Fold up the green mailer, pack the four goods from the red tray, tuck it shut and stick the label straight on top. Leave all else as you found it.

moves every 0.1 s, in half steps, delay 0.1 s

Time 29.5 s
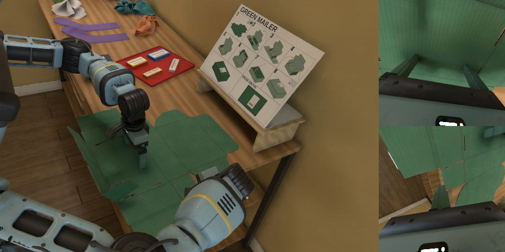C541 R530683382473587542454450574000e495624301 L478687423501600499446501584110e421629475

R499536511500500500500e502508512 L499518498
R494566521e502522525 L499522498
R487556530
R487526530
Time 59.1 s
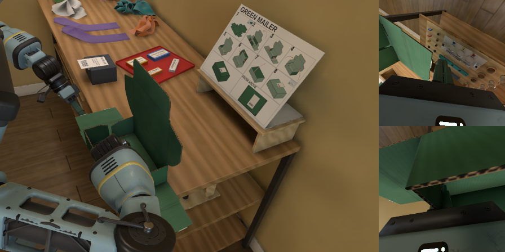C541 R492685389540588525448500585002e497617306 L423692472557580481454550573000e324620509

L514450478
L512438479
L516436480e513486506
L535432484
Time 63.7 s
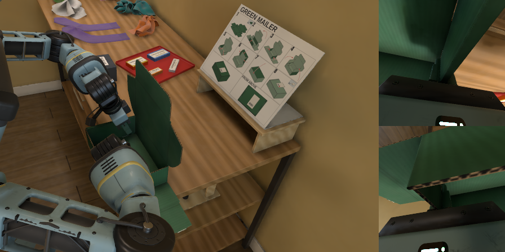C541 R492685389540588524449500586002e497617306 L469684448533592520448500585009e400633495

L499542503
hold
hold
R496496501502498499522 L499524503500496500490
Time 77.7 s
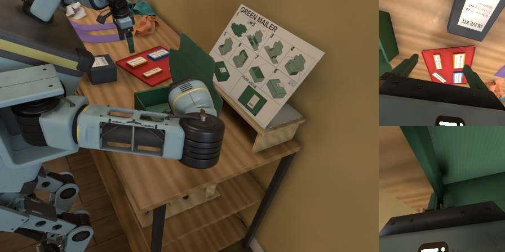C541 R531679448533592519451500587009e520607363 L454646538516598508451500587110e378612564

B506505500
B506504500
B505503500
B504503500
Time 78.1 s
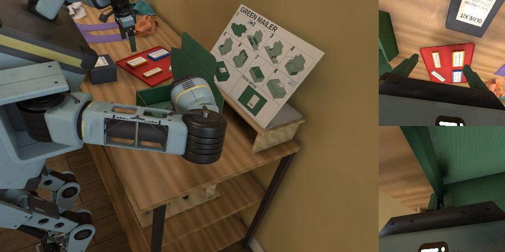C541 R532679451533592519451500587009e521607366 L455646541516598508451500587110e379612567

B504503500
B503503500
B503502500
hold
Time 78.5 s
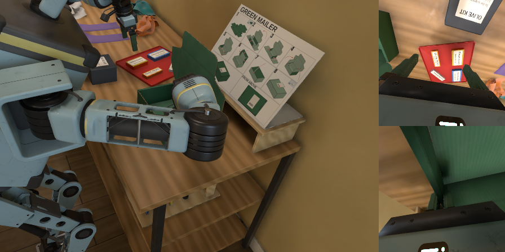C541 R533679453533592519451500587009e522607368 L456646543516598508451500587110e380612569

hold
hold
hold
hold
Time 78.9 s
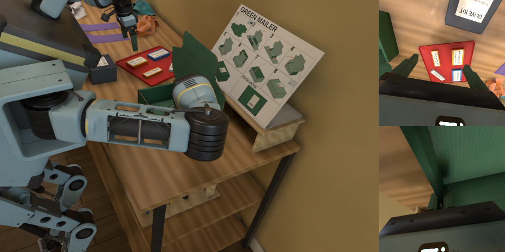C541 R533679453533592519451500587009e522607369 L456646543516598508451500587110e380612570

hold
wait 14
R510510505500500500490 L500526525502490495493
R518520511 L503552552506480492485
R518530511 L502562563508476491500
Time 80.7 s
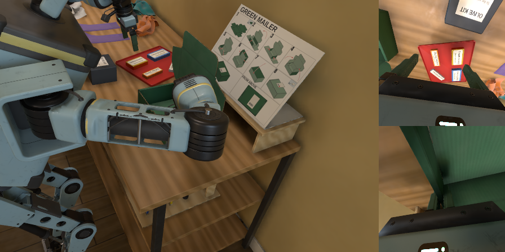C541 R534679454533592519451500587009e523607369 L456648545517598510448500586104e379613570

R515540507 L506560561509476489494
R511550502 L507558557508476491500
R511558501500500500519 L508554554506478492495
R511560501 L509550550506482492500
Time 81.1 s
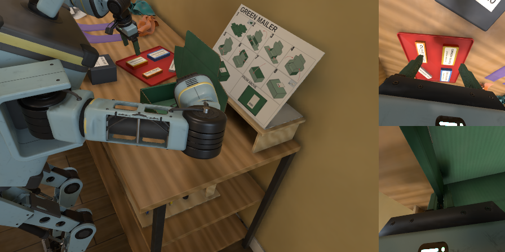C541 R536679455534592519451500587009e523608371 L456661558521596519434500575089e372617569

L509542544506484494500
L502520525
R497496497
R484462491
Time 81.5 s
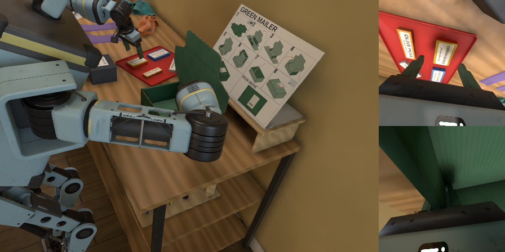C541 R537686456533593518451500587028e523611372 L457670568523594525426500567084e369619569

R473422484e498456475
R469402477502498499500e495444461
R471402472502494499506e492450452 L500500500
R487412462506482498500e486464433
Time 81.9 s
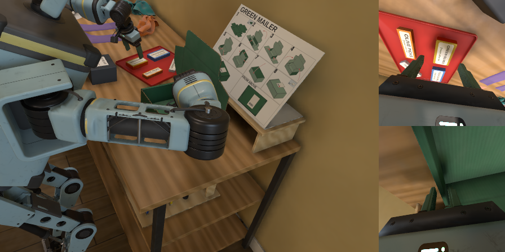C541 R532672452533592520450499587028e522604367 L457669567523594525426500567084e369619569

R502424455508472497505e479476414
R513440451510468499500e473486408
R518452454512466498506
R521464455511466496500
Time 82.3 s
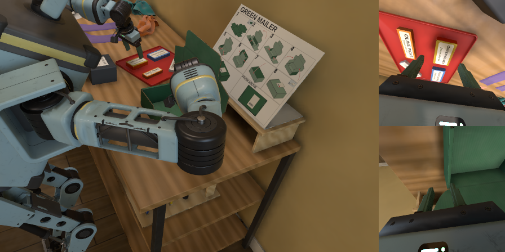C541 R532655443530590531435496576039e518598349 L457669567523594525426500567084e369619569

R521466457511466496505
R521466457511466496500
R520468459509468497500
R512482475506480498500
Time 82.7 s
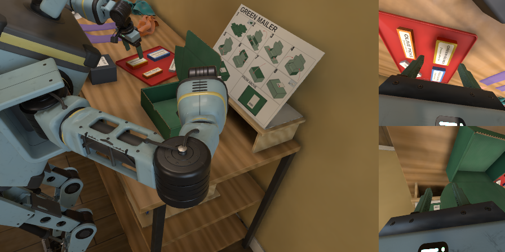C541 R536647433523586545418492556050e510600332 L457669567523594525426500567084e369619569

hold
hold
R500500500
hold
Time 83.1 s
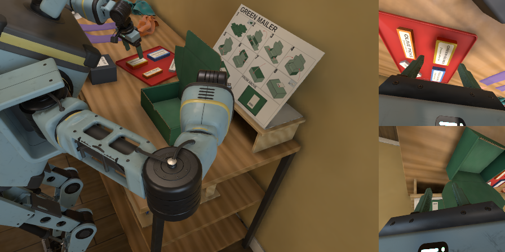C541 R538645430519585550413491549050e507601328 L457670567523594525426500567084e369619569

hold
hold
R501502497 L499500498
hold
hold
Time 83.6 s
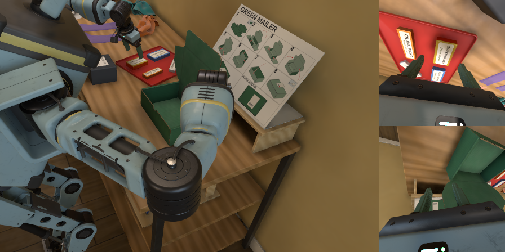C541 R538645430519585549413491549050e507601328 L457669567523594525426500567084e369619569

hold
L505526509500498500500
L512550517
R501500502 L513556519
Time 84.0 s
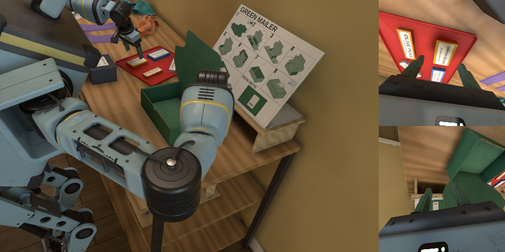C541 R538645430519585549413491549050e507601328 L458671568523594525425500566084e370620569

L511548515e508508499
L508540512
L508528510
L504518505
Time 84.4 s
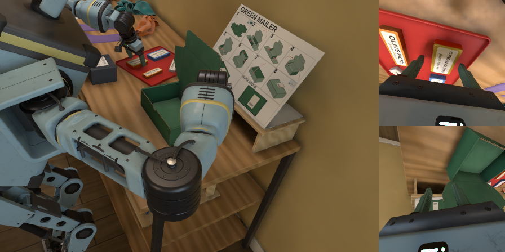C541 R538645430519585549413491549050e507601328 L460682572522594526425500566084e372623568

hold
hold
L500498500499500498460
L500500500499500498460
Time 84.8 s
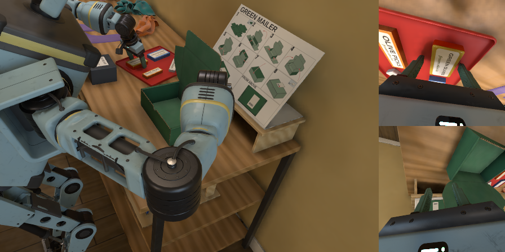C541 R538645430519585549413491549050e507601328 L461685572522594526425500566084e373624568

L500502500500500500460
L500502500500500500460
L500500500500500500490
L500500500500500500490
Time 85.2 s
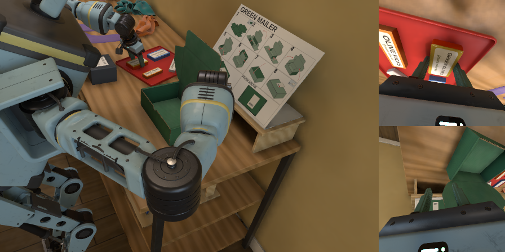C541 R538645430519585549413491549050e507601328 L461684572523594525425501566057e372624568

L500500500500500500490
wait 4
R501484504506486498500 L498456501
R503466508510472499500 L499412498
R503460509512468498500 L504394492
R504462511511468496500 L509402482501502502500
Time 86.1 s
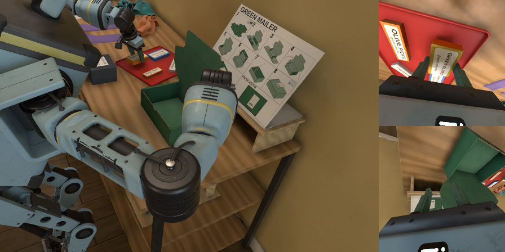C541 R538641431514583554409490539050e506601327 L460675572523594525425501566057e371621569

R506464511509468497500 L526430457501504502500
R506464513509468497500 L540456431500506500500e558492501
R508468516511468496500 L547478414502506499500e569500498
R508472516512468498500 L547492410502508499500e576508493
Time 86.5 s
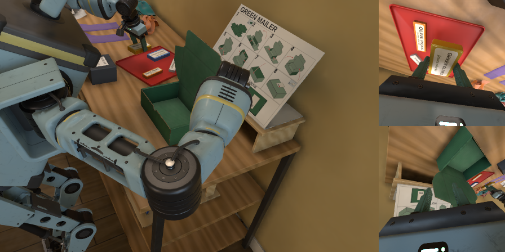C541 R539633433502578563402490515050e507601329 L466659563524594524427501568057e379618569

R509474520510468499500e515494525 L549502409500508500500e580512487
R510476524511468496500 L549500409500508500500e585512482
R513478527511468496500 L550498411500508500500e583508478
R516486528509468497500 L549502409500508500500e584508473
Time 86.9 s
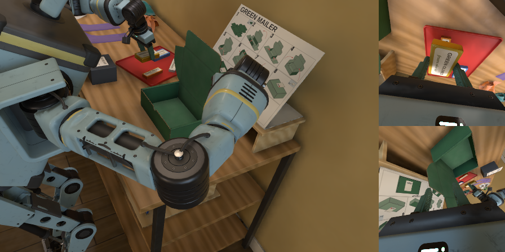C541 R541627438487572568401492490050e511600334 L476658543525594524431500572057e397620567

R518488534511468496500 L549500409499508498500e584506467
R515494539511468496500 L549498407499508498500e584504461
R510504547511468496500 L549498409500508500500e582502455
R503514558509472497500 L549500409500508500500e580502449
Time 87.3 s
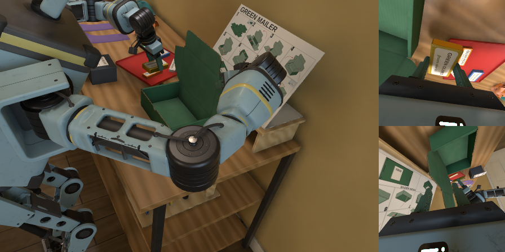C541 R545624445472567568406496465050e516601345 L487659523526594522435500576057e416621559

R491532560506482498500 L549500409499508498500e575502447
R479542556504492499500 L549500407499510498500e573502441
R476542546502498499500 L549498407500510500500e571498436
R478534535500500500460 L549498407500508500500e565496431
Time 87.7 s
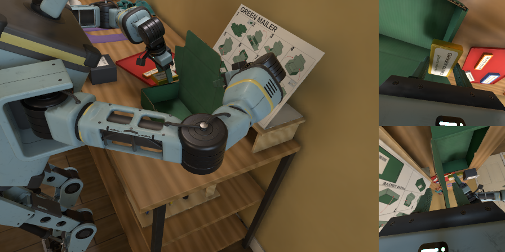C541 R543631458462564567413500451050e521605357 L498659502528594520441500580057e433621547

R487520519500500500460 L547500410499508498500e560496429
R496506508500500500460 L547502410499508498500e555496426
R500500500500500500470 L547508410500508500500e549498422
L545518415500508500500e541502423
